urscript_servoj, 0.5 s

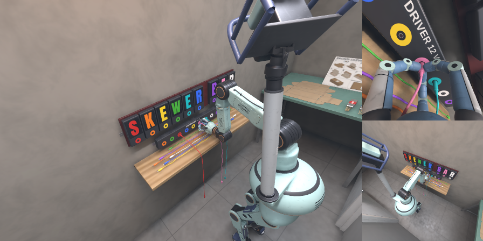R joints 6 59 120 -4 -94 60, 575 -44 866, 100 -3 -6, 0 -87 50, 6, tips 0 -12 132, 8 5 132, -9 6 133. Torso joints 271. Base. Camera -244 711 1661, 68 -47 -56, -62 -78 -10
servoj([0.0987, 1.0252, 2.1029, -0.0719, -1.6424, 1.0539])
rq_move(244)
set_thumb([0.000, -0.012, 0.132])
set_index([0.008, 0.005, 0.132])
set_middle([-0.009, 0.006, 0.133])
set_torso([0.271])
set_base([0.000, 0.000, 0.0000])

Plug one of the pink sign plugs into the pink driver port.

servoj([0.0996, 1.0256, 2.1045, -0.0725, -1.6444, 1.0538])
rq_move(213)
set_thumb([0.000, 0.012, 0.109])
set_index([-0.021, -0.012, 0.095])
set_middle([0.021, -0.012, 0.095])
